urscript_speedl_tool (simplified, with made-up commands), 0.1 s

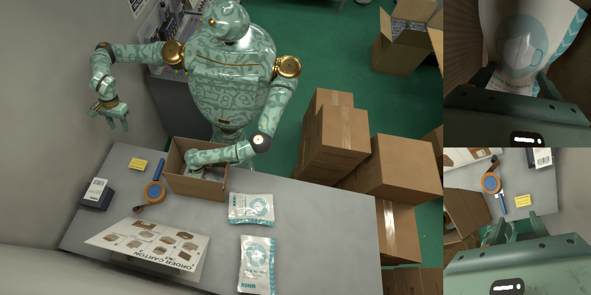R -449 793 542, -6 96 -26, -97 0 23, 50. L -118 1082 428, 8 100 -1, -17 0 -99, 89. Base. Camera 1148, -2 87 49, 100 2 0

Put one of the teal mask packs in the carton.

right: speedl(in_tool([0.000, 0.000, 0.000, 0.00, 0.00, 0.00]), a=5)
right: rq_move(139)
left: speedl(in_tool([0.011, -0.003, -0.124, 0.00, 0.00, 0.00]), a=5)
left: rq_move(6)
set_base([0.000, 0.000, 0.00])
